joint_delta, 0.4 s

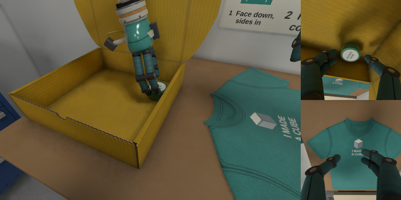R joints 84 52 -65 103 87 -92 68, 455 -129 946, 0 1 -100, 100 -1 0, 51, tips 0 -34 146, 12 34 147, -12 33 147. L joints 65 50 -59 92 -100 72 63, 499 132 831, 6 -28 -96, 98 21 -1, 68, tips 0 43 146, 12 -42 146, -12 -42 147. Torso joints 477. Base. Head 20 40. Camera 188 29 1039, 72 26 -64, 34 -94 0

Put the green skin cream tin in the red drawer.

R500500500500500500500501t500500500i500500500m500500501 L487474486474478478494501t500500500i500500500m500500500 B500500500
